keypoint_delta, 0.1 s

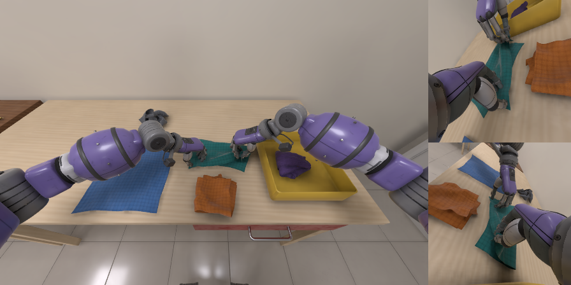R 101 434 327, -1 100 0, -95 -1 31, 0, tips 16 42 123, 21 56 125, 4 56 125, -12 51 121. L -72 476 328, 1 100 1, -82 1 -57, 29, tips 15 -24 124, 21 -69 125, 4 -68 125, -13 -69 121. Base. Head 0 48. Camera 1292, 0 74 67, 100 0 0

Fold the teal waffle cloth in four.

R500500501t501511496i499491497m500496498r500500500 L500505500508499507487500492t501488497i500506498m500503499r500505500
